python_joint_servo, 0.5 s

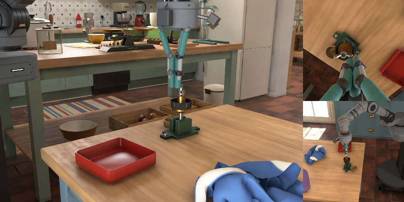R joints -22 -10 44 65 -24 84 119, 588 306 145, 0 0 -100, 93 -36 0, 2. Torso joints 704. Base. Camera 1077 -346 314, -64 73 -26, 75 66 0
arm.servo_j([-0.387, -0.183, 0.765, 1.143, -0.419, 1.466, 2.079])
arm.gripper.move(0.002)
torso.move(0.704)
base.move(0.000, 0.000, 0.000)

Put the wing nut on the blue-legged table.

arm.servo_j([-0.441, -0.155, 0.814, 1.011, -0.458, 1.570, 2.175])
arm.gripper.move(0.033)
